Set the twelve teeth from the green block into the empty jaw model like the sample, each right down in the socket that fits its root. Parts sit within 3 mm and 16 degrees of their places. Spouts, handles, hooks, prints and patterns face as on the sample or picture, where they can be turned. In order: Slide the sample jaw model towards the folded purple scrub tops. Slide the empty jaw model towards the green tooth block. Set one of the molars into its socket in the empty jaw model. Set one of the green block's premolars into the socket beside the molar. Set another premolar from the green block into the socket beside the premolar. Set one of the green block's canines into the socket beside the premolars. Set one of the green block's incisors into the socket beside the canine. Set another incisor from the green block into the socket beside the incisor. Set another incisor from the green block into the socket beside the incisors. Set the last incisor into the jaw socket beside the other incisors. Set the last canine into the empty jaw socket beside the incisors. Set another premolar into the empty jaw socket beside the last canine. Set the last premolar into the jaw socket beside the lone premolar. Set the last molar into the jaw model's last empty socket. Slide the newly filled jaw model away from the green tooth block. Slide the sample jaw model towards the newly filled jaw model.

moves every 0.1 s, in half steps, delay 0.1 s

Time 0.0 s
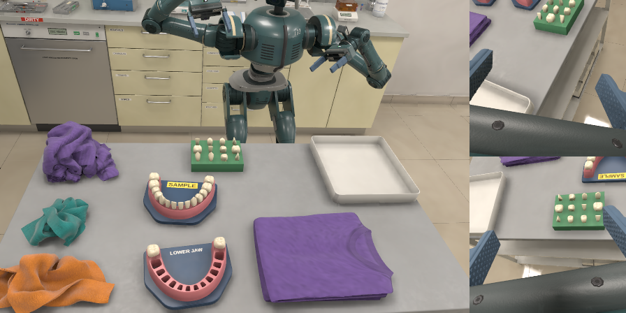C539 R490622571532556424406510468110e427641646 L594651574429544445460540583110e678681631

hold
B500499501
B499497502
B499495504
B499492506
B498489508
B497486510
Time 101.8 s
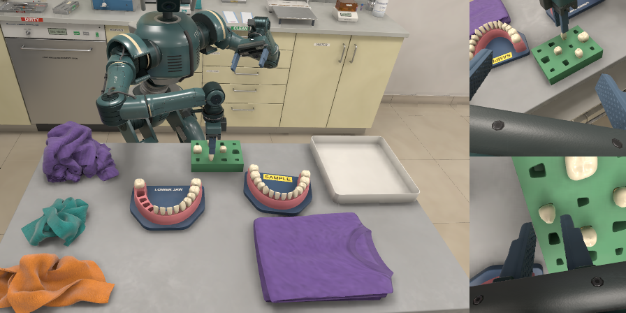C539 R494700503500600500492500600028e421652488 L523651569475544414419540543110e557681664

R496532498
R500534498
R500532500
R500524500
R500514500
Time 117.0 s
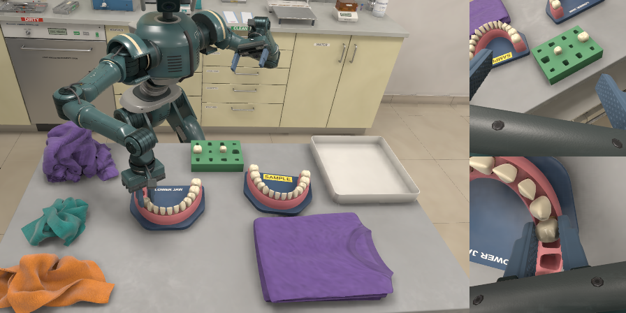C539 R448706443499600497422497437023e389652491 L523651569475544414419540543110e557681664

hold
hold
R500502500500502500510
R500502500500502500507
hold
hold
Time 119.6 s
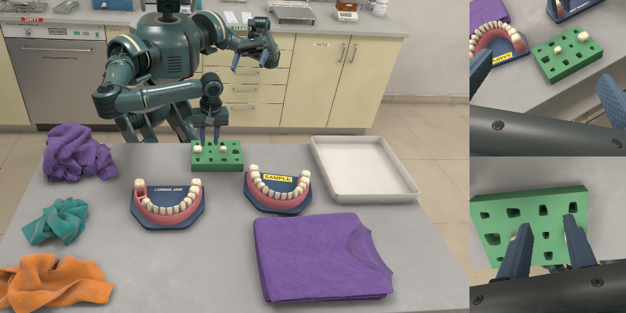C539 R494691501500600499402499481033e421646488 L523651569475544414419540543110e557681664

R548544562502514500500
R528536536500510498500
R512524516
R504510506
R502502502502500500500
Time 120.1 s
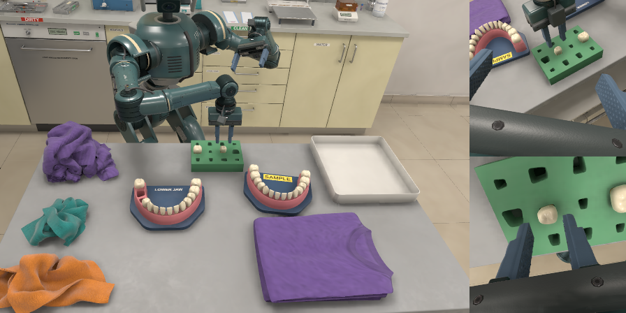C539 R505699515500600499400500492033e434650490 L523651569475544414419540543110e557681664

hold
hold
R498512498498500502500
R498524498
R500532500
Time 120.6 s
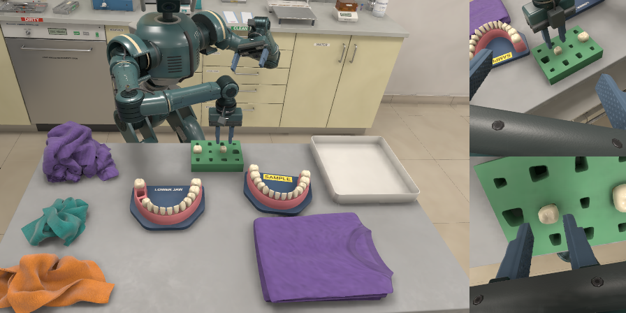C539 R505701515500600500400500492033e434650490 L523651569475544414419540543110e557681664

R500534500500500502500
R500530500
R500524500
R500514500
R500508500
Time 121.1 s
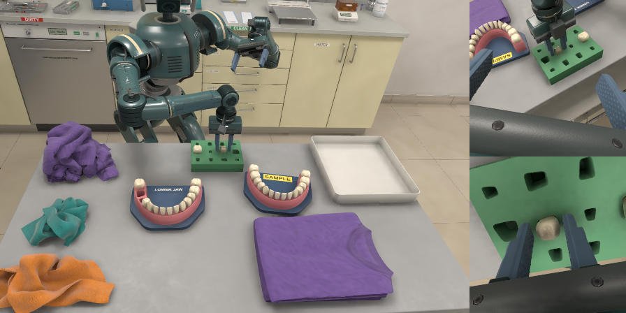C539 R505709515498600499400498492033e435654490 L523651569475544414419540543110e557681664

hold
hold
R500500500500500500467
hold
hold
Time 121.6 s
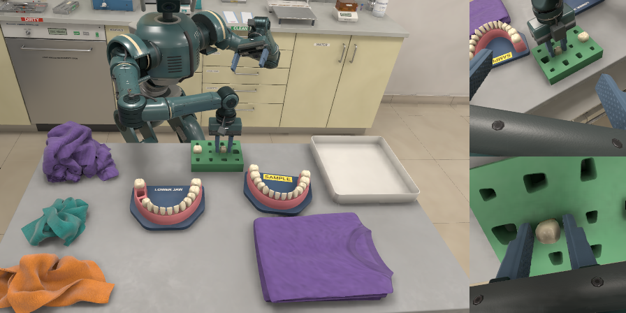C539 R505710515498600499400498492025e435654490 L523651569475544414419540543110e557681664

hold
hold
hold
R500486500
R500470500
R498448500
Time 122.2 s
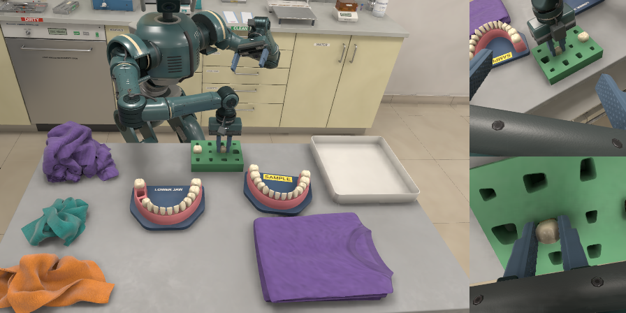C539 R505709515498600499400498492023e435654490 L523651569475544414419540543110e557681664

R494432496
R482422480500496500500
R468424462498492500500
R448436440500490500500
R434454426500486500500
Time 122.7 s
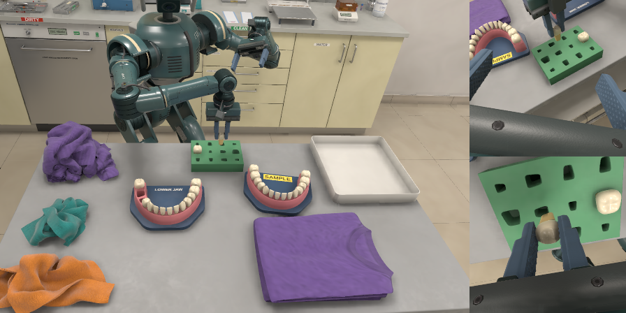C539 R500689510499600499401499488023e427646489 L523651569475544414419540543110e557681664

R428474418500484500500
R428490416500484500500e414500494
R428500416500486500500e416500500 Le498498502
R426502414498486500500
R426502416498484500500
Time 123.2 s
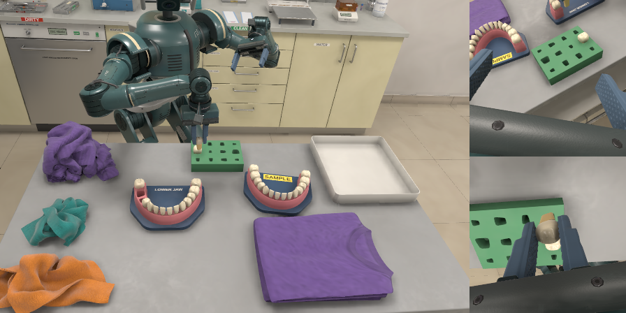C539 R482684490499600500403499476023e409645488 L523651569475544414419540543110e557680665

R428498416500484498500
R428500416500486500500
R428500414498486500500
R428504416498484500500
R430508418500484500500
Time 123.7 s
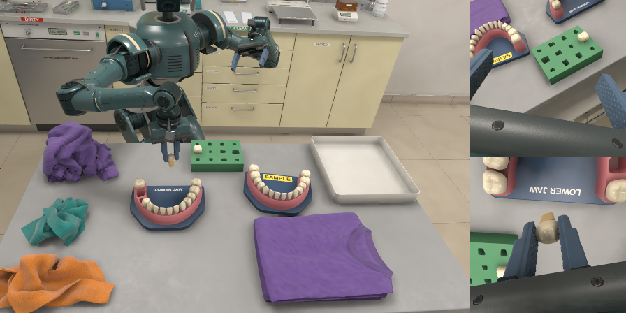C539 R462685467500600500407500463023e392647490 L523651569475544414419540543110e557681664

R434516422500486500500
R442524432498486500500
R460524454498490500500
R478520474
R492512490
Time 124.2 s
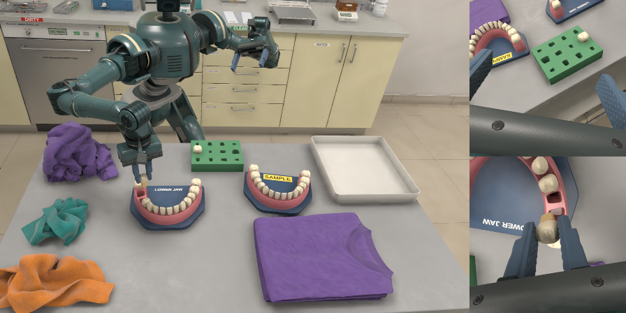C539 R445690449500600500413500451023e385649493 L523651569475544414419540543110e557681664

R498504498
hold
hold
R502510500498500500500
R502522498
R502534498498500502500
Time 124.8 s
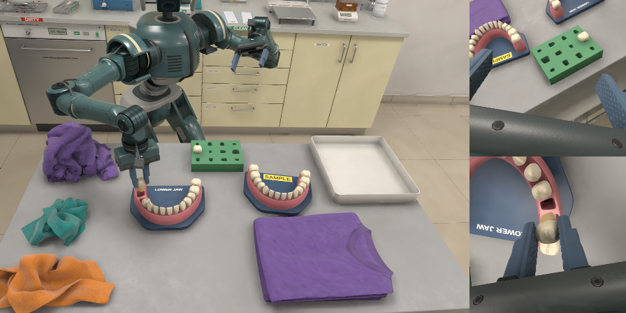C539 R444692448500600499413499451023e385650493 L523651569475544414419540543110e557681664

R502538500
R502538500
R500534500
R500530500
R500524500
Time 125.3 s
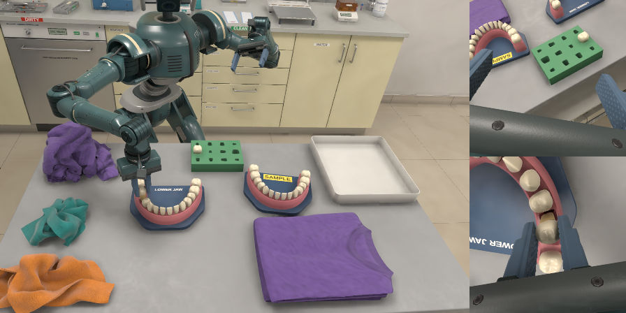C539 R444701448499600499413498451023e385651493 L523651569475544414419540543110e557681664

R500520500
R500516500
R500512500
R500508500
hold
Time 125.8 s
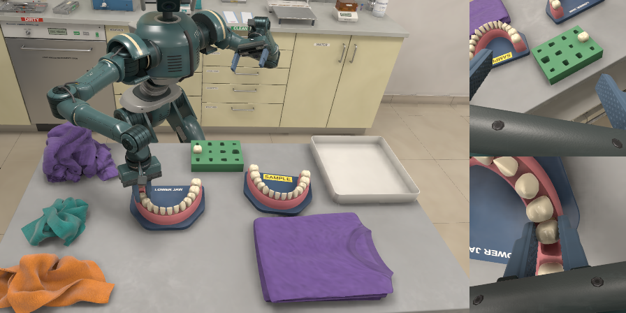C539 R444706448499600498413498451023e384652493 L523651569475544414419540543110e557681664

hold
R500502500500500500510
R500502500500500500507
hold
hold
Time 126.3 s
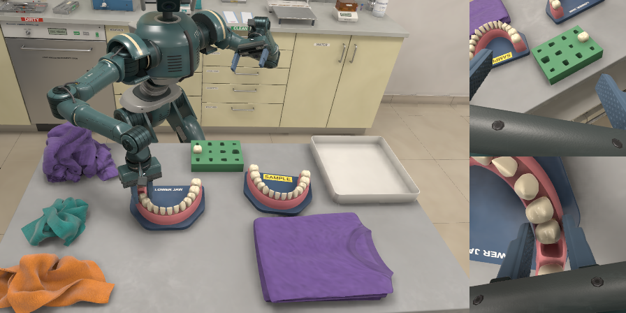C539 R444707448499600498413498451031e384652493 L523651569475544414419540543110e557681664

R500488500
R500472500
R500454500e500484500 Le500500498
R502442502
R508448514500494500508
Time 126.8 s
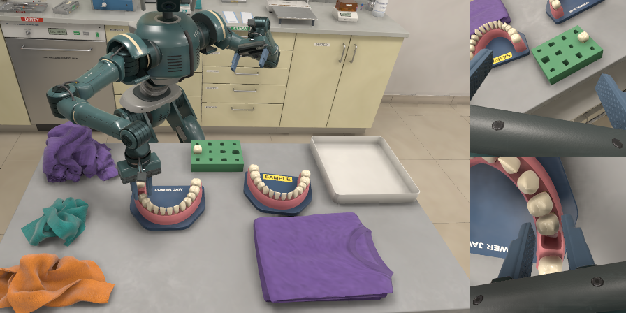C539 R444700448499600498413498451030e385650493 L523651569475544414419540543110e557681664

R518470534500484500500
R530488558500472500500
R542496578500462500500
R548500590500456500500
R550502594502454500500
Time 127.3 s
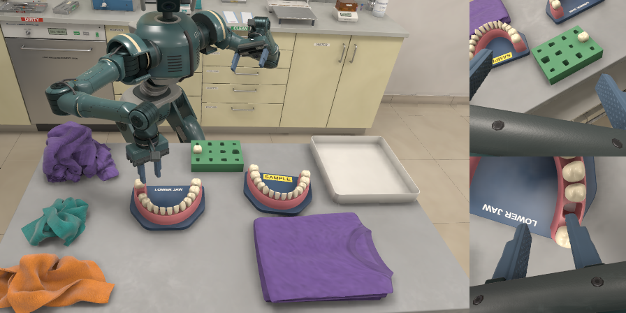C539 R452694461500600498426498433038e385649493 L523651569475544414419540543110e557681664

R552502594502452500500
R552500594502452500500
R550500594502454500500e536496490
R550500594502454500500e544494488
R550502592500454500500e550494488
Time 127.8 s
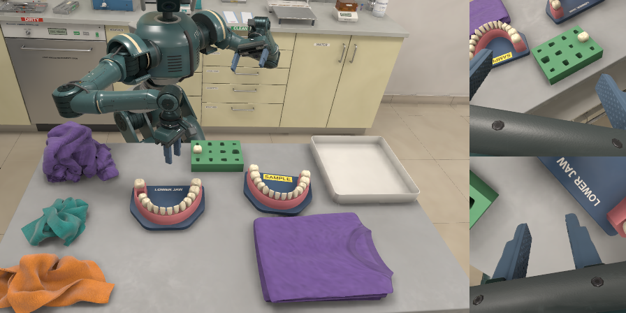C539 R465694484500600499458499409038e391649491 L523651569475544414419540543110e557681664

R550506592500454500500
R548512588502456500500
R544524584502460500500
R534528566502468500500
R520524540500480500500
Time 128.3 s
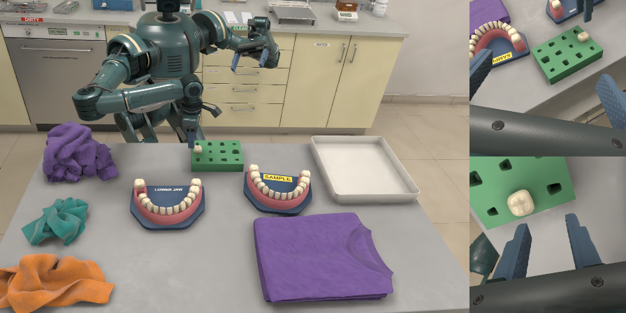C539 R479696508500600500498500400038e407650488 L523651569475544414419540543110e557681664

R510516518500490500500
hold
hold
hold
hold
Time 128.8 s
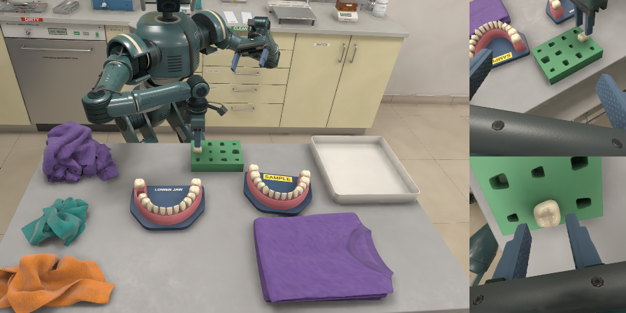C539 R482700513500600500508500400038e411651487 L523651569475544414419540543110e557681664

R502512500
R502522500
R502532500500502500500
R502534500
R500530502
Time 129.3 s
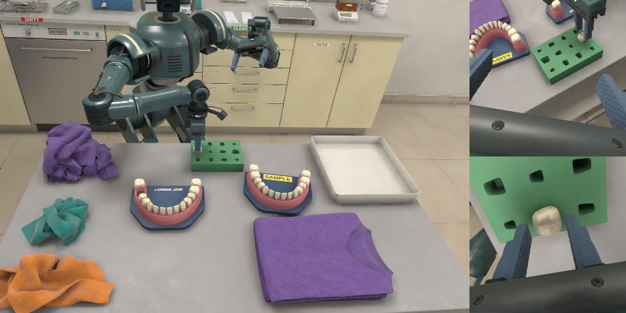C539 R482705513500600500507500400038e411653487 L523651569475544414419540543110e557681664

R500522500
R500514500
hold
R500502500
R500500500500500500462
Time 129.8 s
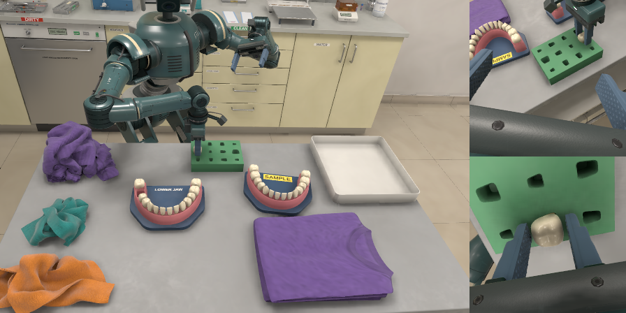C539 R482710513500600500507500400038e411655488 L523651569475544414419540543110e557681664

hold
hold
hold
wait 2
R500484500
R500466500
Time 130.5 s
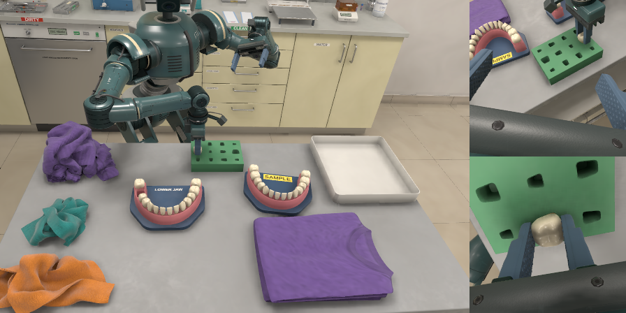C539 R482710513500600500507500400029e411655488 L523651569475544414419540543110e557681664

R496442498
R492428490500506500500e492466500 Le500498500
R480428470500518500500
R464438446500534502500
R450462424500548500500
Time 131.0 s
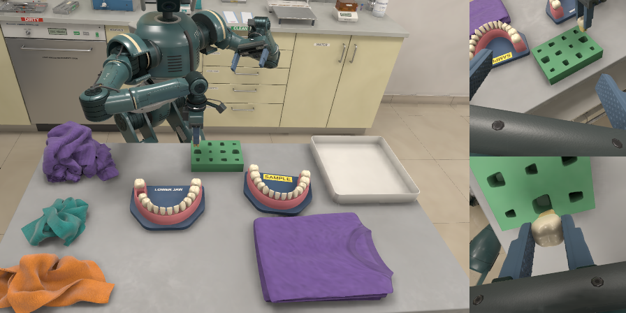C539 R479693509500600500498500400029e406648488 L523651569475544414419540543110e557681664

R440484410500556500500
R436496404500560500500
R436498402500562500500
R436500402500560500500
R436500404500560500500
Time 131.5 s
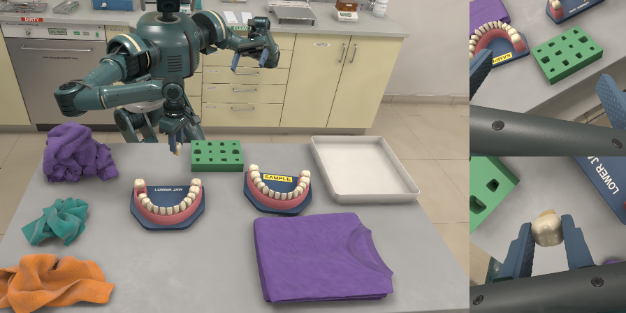C539 R464689487500600500452500412029e390648491 L523651569475544414419540543110e557681664

R436502404500560500500
R438502404500560500500
R442504410500556500500
R448508420500550500500
R466508446500534500500
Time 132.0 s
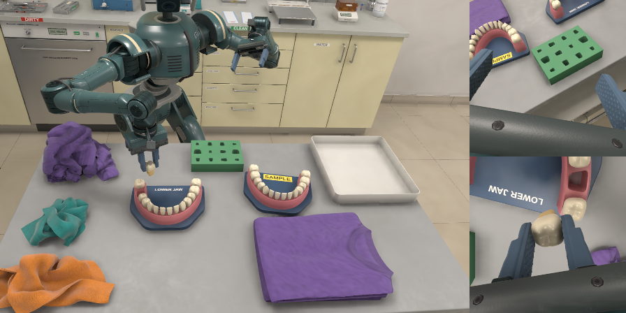C539 R446690462500600501413501451029e380649495 L523651569475544414419540543110e557681664

R482506472498518502500
R494502490498506502500
hold
hold
R502500500
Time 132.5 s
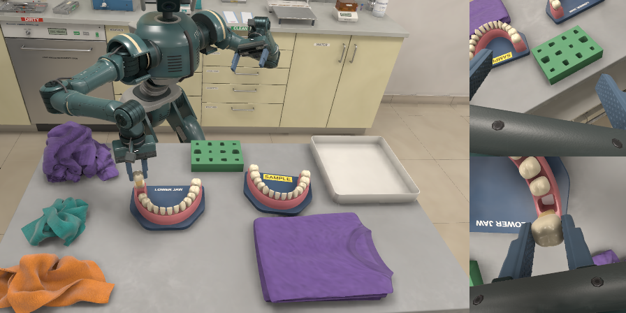C539 R441691454500600500406500466029e379650495 L523651569475544414419540543110e557681664

R502502500
R502510500500500498500
R502520500500502498500
R502532498
R500538498
R500536500
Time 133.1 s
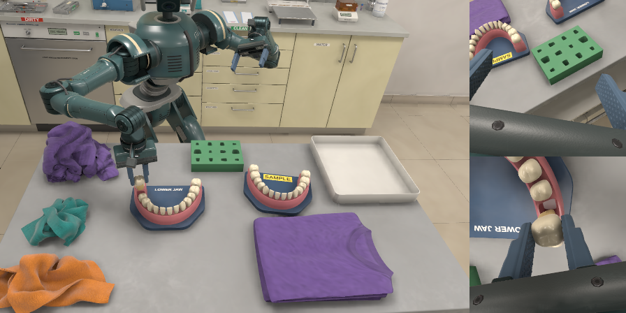C539 R442697454500600500406500467029e379651495 L523651569475544414419540543110e557681664

R500534500
R500528500
R500524500
R500518500
R500516500
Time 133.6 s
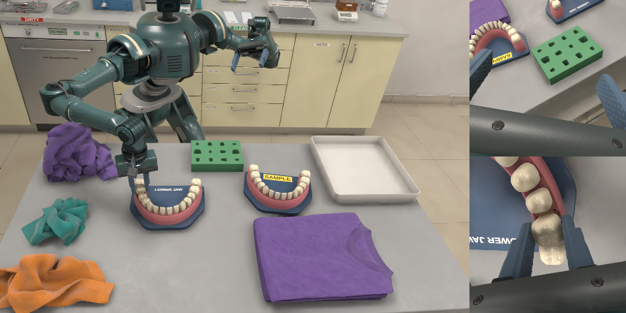C539 R442704454501600500406500467029e378652496 L523651569475544414419540543110e557681664

R500512500
R502508500
hold
hold
R502500500500500498517
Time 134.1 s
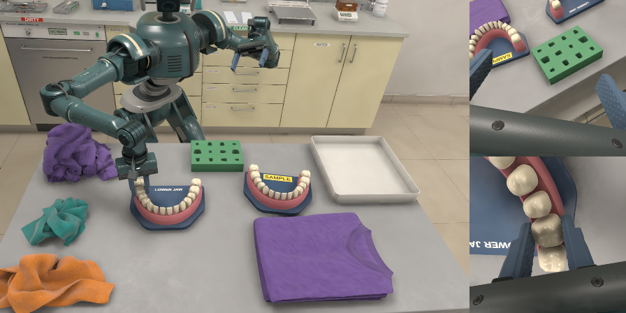C539 R441706454500600500406500467029e378652496 L523651569475544414419540543110e557681664

hold
hold
hold
R500500500500502500508
R500500500496502500500
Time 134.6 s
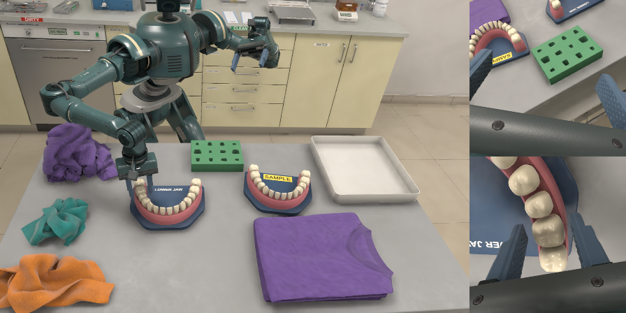C539 R442706454501600500406501467051e378652496 L523651569475544414419540543110e557681664

R500500500488502498500
R498502502474504494500
R496506504462506490500
R496510504456506488500
R498512506456506486500
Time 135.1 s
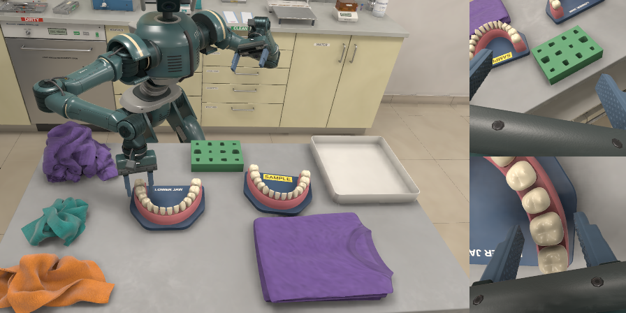C539 R441707455505597477404498471054e372651499 L523651569475544414419540543110e557681664

R498514506454506486500
R496514506454506488500
R498516506456506488500
R498514504458506488497
R498508502468504490497
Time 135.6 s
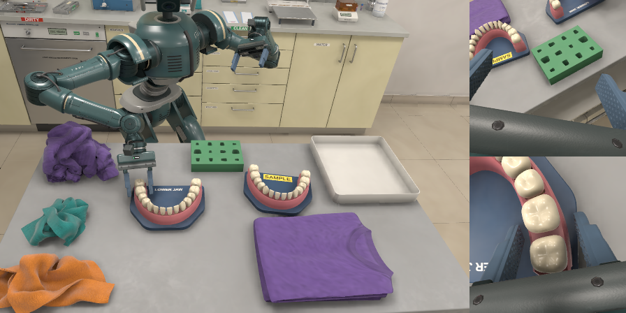C539 R440712456514576436403498477054e362650507 L523651569475544414419540543110e557681664

R500504500482502494460
R500502498492502498460
R500502500498502500460
R498502500500500500490
R500502500500498500490
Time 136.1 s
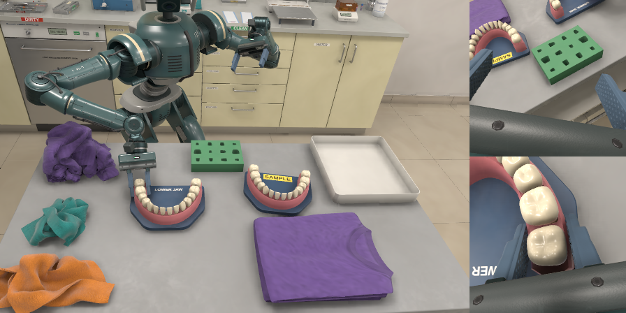C539 R441712456515569430402499478038e362650507 L523651569475544414419540543110e557681664

R500502500500498500490
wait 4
R500502496
R502502490
R508502474
R516502454
R526500428
